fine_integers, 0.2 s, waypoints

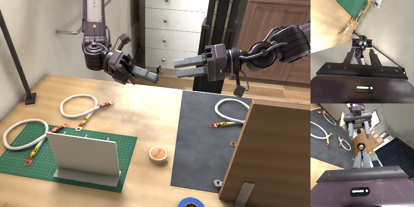R 555 -126 184, 23 97 -1, 54 -12 84, 5. L 521 -61 208, 23 -94 -24, 52 -9 85, 44. Camera 1093 41 555, -74 -22 -63, -30 95 2
55467,-12567,18384,-8201,-19064,-20205,487,52118,-6148,20787,16910,6543,-1902,4430

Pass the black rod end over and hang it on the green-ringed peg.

56748,-13857,17526,-10761,-17520,-20553,0,51330,-3138,21519,16913,6509,-1899,4430
